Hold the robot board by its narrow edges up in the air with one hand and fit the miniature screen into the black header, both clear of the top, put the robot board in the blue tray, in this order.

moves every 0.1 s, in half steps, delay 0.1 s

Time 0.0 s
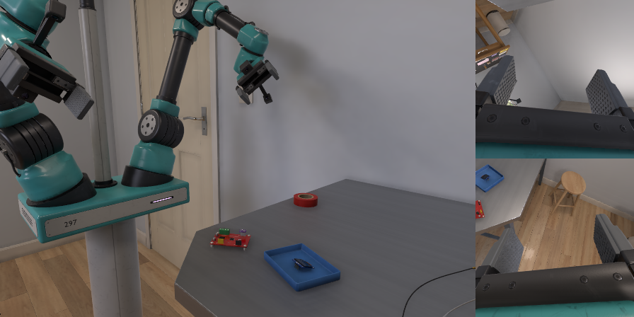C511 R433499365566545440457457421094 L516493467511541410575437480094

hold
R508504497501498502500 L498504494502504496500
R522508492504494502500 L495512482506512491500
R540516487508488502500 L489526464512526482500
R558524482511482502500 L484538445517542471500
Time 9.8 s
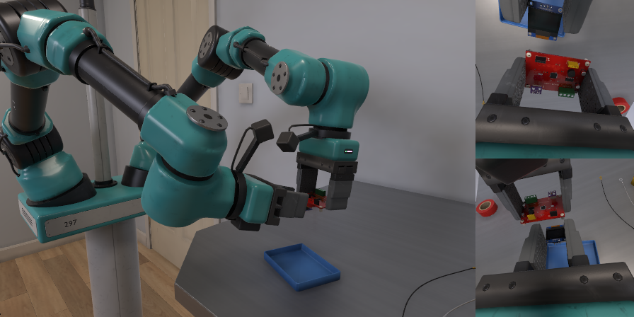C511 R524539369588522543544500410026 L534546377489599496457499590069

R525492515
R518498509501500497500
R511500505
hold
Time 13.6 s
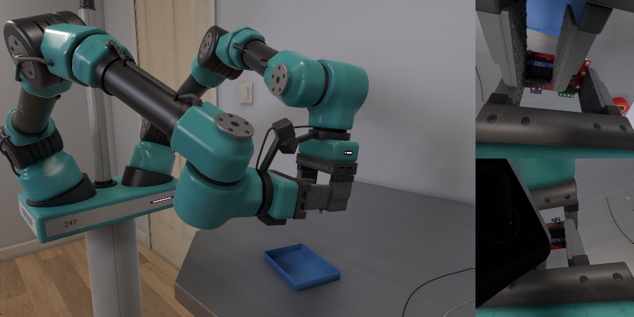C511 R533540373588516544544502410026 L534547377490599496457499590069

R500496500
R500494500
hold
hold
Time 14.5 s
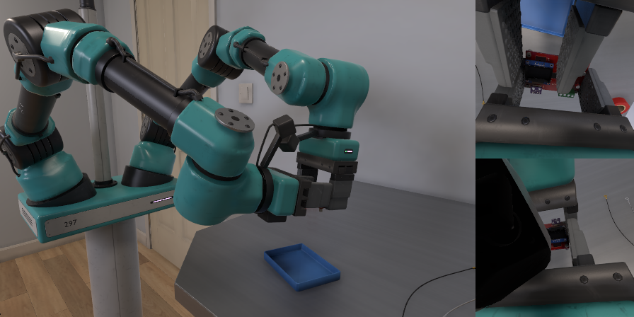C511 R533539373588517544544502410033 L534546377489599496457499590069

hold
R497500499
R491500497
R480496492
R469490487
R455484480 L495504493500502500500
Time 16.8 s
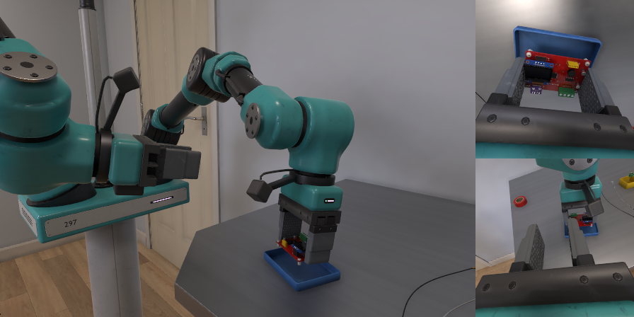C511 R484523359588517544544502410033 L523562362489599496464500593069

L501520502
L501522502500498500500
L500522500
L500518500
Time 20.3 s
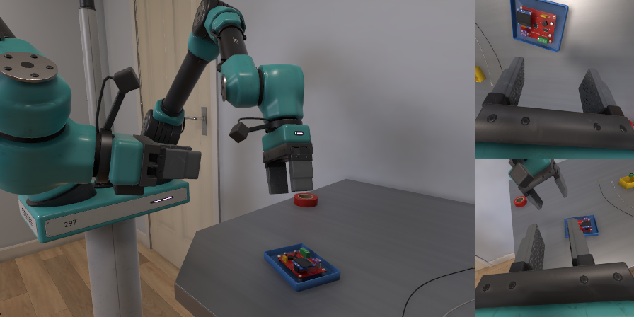C511 R484523359588517544544502410033 L521543381505594466465534588073

hold
hold
hold
hold
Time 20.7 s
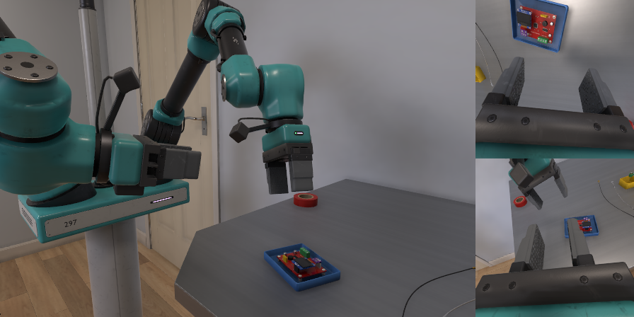C511 R484523359588517544544502410033 L521543381505594466465533588073

done
